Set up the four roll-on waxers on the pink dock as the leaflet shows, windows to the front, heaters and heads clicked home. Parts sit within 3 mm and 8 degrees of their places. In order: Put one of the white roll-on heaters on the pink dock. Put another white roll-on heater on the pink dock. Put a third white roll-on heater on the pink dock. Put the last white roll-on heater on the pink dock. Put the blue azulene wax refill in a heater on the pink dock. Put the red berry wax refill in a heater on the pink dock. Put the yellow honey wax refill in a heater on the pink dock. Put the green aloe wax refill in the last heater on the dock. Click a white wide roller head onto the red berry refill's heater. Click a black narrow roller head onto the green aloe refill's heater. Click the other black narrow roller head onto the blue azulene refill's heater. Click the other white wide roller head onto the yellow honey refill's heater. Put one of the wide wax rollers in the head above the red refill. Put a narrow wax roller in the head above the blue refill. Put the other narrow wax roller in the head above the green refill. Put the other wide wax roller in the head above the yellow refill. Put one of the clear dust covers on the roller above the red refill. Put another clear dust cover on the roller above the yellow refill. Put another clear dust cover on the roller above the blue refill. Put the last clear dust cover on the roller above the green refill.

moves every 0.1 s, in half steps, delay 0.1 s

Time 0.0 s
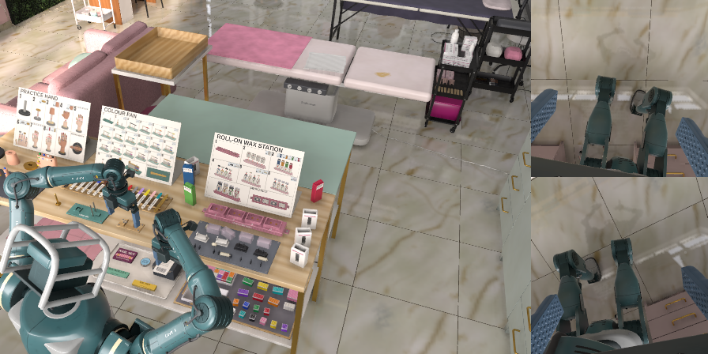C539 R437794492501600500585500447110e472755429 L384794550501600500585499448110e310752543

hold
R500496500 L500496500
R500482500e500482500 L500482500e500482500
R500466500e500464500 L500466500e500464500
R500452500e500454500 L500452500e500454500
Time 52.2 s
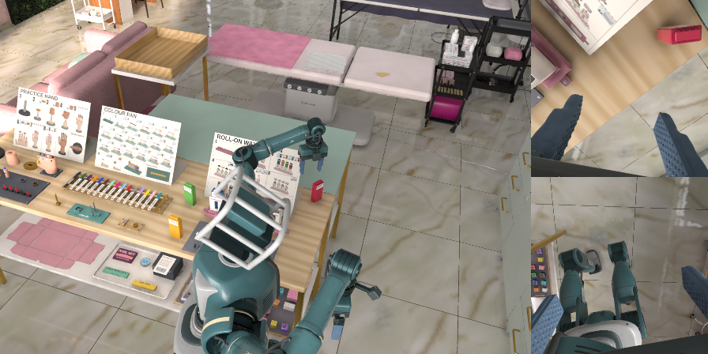C539 R552772437500600500493500400110e512732377 L554804638500600501595500531067e488777618

hold
hold
hold
hold
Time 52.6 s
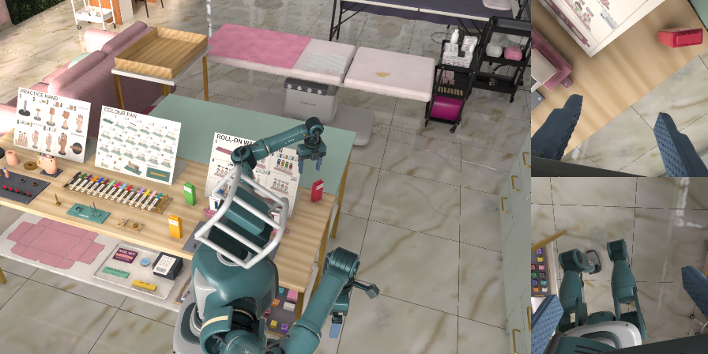C539 R551772438500600500493500400110e512732377 L553804638500600501595500531067e486777619

hold
L511510519500492500500e514496501
L527520541500484500500e532504502
L541534564500474500500
L552540580501468498500
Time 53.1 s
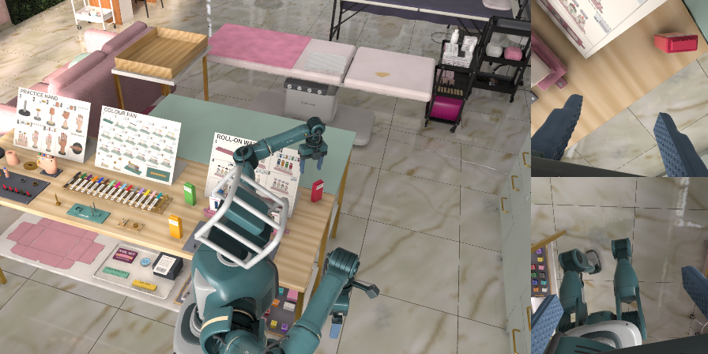C539 R551772438501600500493500400110e512732377 L558808646500600500591500541067e493779619

L557544587503464500500
L554544581503466500500
L539542558502476501500
L523536533502486501500
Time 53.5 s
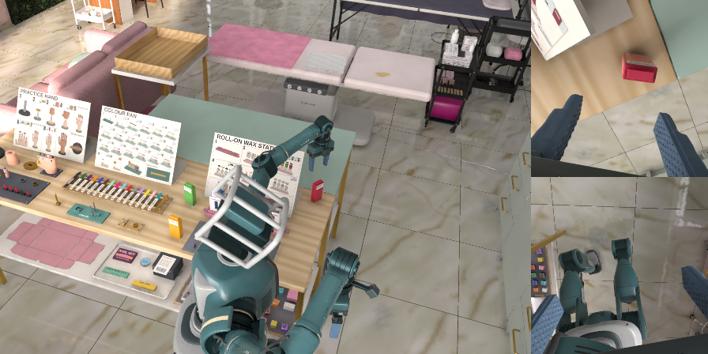C539 R551772438500600500493500400110e512732377 L568817661500600500580500560067e514788616

L509520514503494500500
hold
L500500503
hold
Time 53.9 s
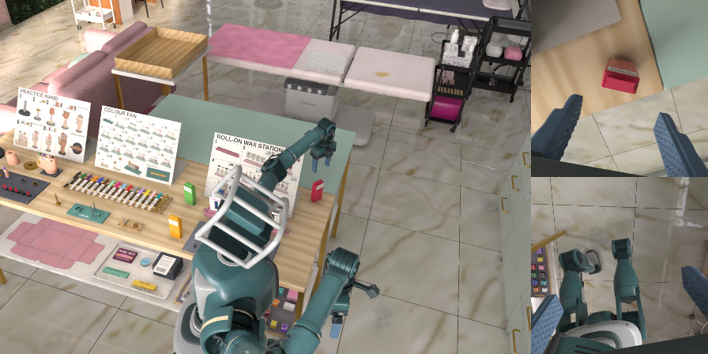C539 R551772438500600500493500400110e512732377 L569820663500600501578499562067e516788616

L500500500
hold
L500502500
L500520500
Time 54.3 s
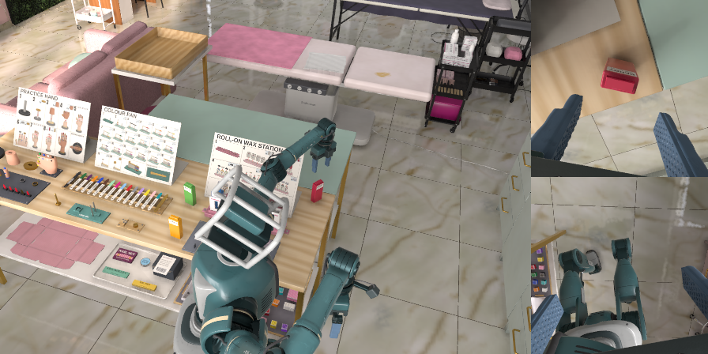C539 R551772438500600500493500400110e512732377 L569820663500600501578499562067e516788616

L500538500
L497550500
L498552499
L498552499
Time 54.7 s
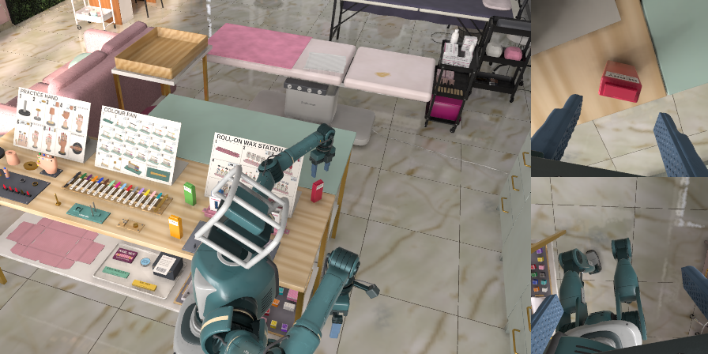C539 R551772438500600500493500400110e512732377 L569829663500600501578499562067e512790617

L500552500
L500552500
L500550500
L500546500
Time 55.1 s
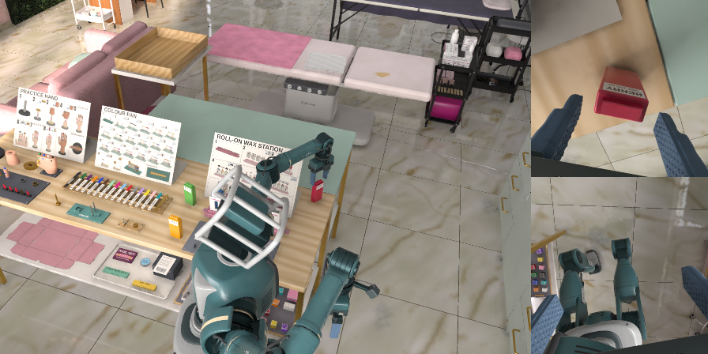C539 R551772438500600500493500400110e512732377 L569840663500600501578499562067e510791617

L499540502500500500477
L498524499
hold
L500500500
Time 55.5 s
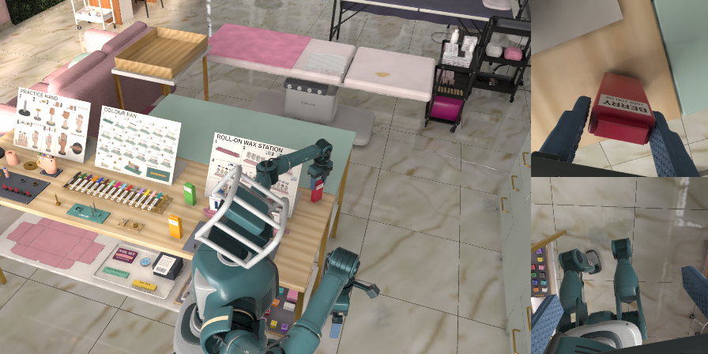C539 R551772438500600500493500400110e512732377 L569846663500600501578499562050e509792617

hold
hold
L500494500500500500492
L500472500
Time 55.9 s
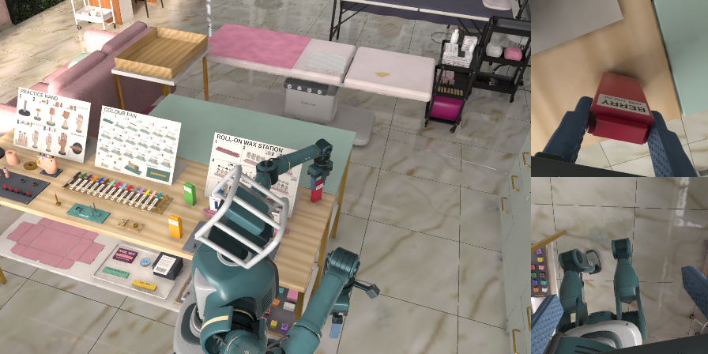C539 R551772438500600500493500400110e512732377 L569845663500600501578499562049e510792617

L500440500
L501406498
L504386491500504500500
L510386464500514500500
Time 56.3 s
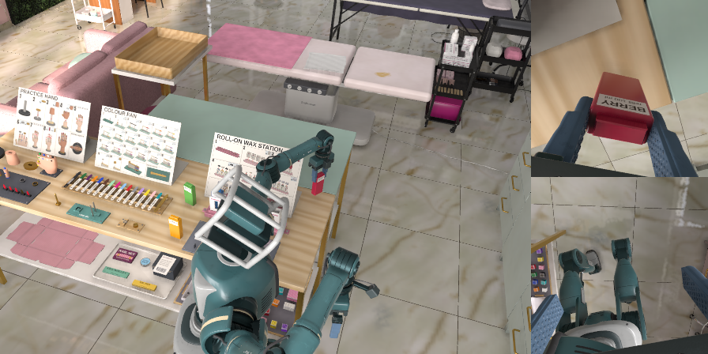C539 R551772438500600500493500400110e512732377 L569825662500600501580499561049e512790617

L516402437500524500500
L522434406500532500500
L525466385500540500500
L526488374499544502500
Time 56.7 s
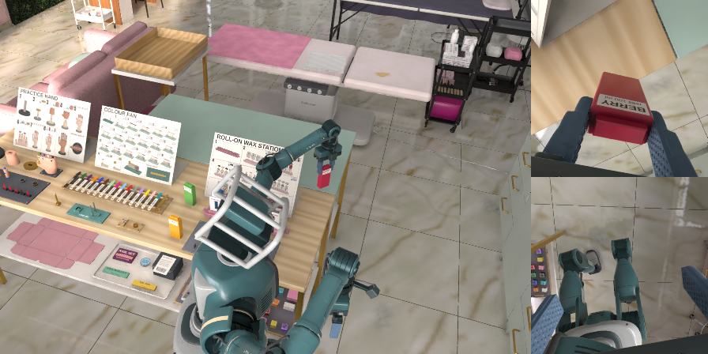C539 R551772438500600499493500400110e512732377 L574813645501600502591498542049e510787617

L527496372497546500500
L529498371497546500500
L527498369497546500500
L529498371497546500500e537510491
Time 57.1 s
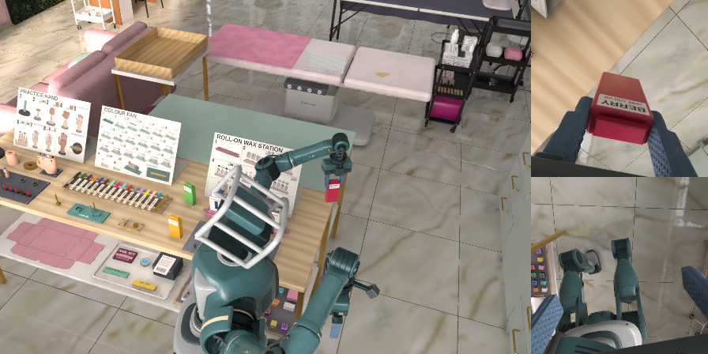C539 R551772438500600500493500400110e512732377 L580812618501600502599499511049e512789617

L530498369497546500500e541500489
L530496369497546500500e551498483
L530496369499546502500e560496478
L529496371499546502500e563496473
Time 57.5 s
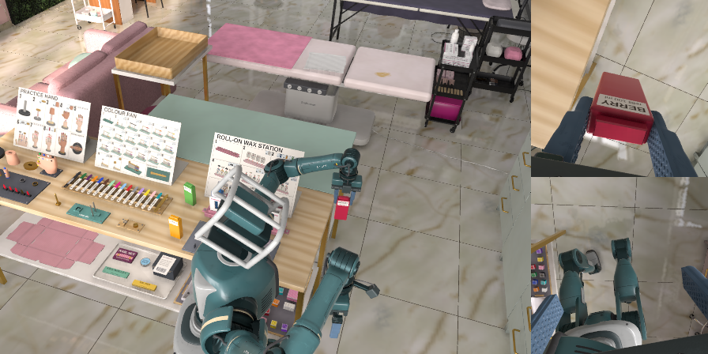C539 R551772438500600499493500400110e512732377 L587811588501600501596500474049e522789613

L527496372498544499500e570498465
L527496372498544499500e570490461
Re500500500 L527496372500544500500e568470457
L527496372500546500500e566456450
